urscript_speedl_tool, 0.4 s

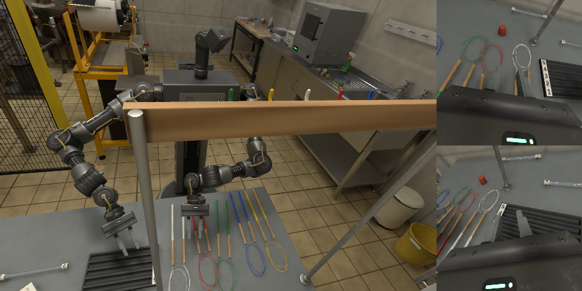R -215 816 367, 55 53 -64, -77 2 -64, 31. L 7 824 435, 9 57 -82, -99 -1 -11, 30. Base. Camera 922, 8 63 77, 99 -12 0

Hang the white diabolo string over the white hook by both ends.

speedl(in_tool([-0.014, 0.032, 0.000, -0.24, -0.05, 0.11]), a=5) # right
rq_move(184) # right
speedl(in_tool([-0.010, 0.098, 0.040, 0.04, 0.00, 0.03]), a=5) # left
rq_move(185) # left
set_base([0.000, 0.000, 0.000])
